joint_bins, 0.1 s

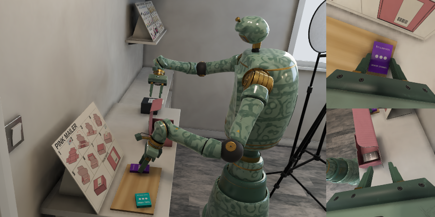R joints 72 31 -57 76 124 -96 -30, 566 -108 990, -2 61 -79, 100 8 4, 44. L joints 22 45 -20 98 61 -90 59, 514 394 829, 41 8 -91, 19 -98 0, 53. Torso joints 337. Base. Camera 269 1468 1551, 14 -92 -37, -98 -18 7

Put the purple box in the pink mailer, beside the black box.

128 128 128 128 128 128 128 101 128 130 129 132 132 123 131 110 128 128 128 128
